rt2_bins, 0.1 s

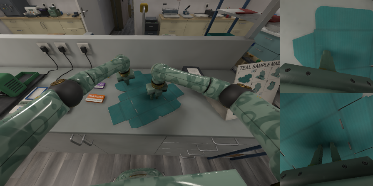R 517 -130 16, 7 0 -100, 15 -99 1, 23. L 664 39 17, 26 -6 -96, 14 -99 9, 0. Base. Head -5 49. Camera 154 -7 483, 66 -5 -75, -8 -100 0

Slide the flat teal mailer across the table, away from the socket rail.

0 122 134 128 128 128 127 200 128 128 128 128 128 127 255 128 128 128 128 128
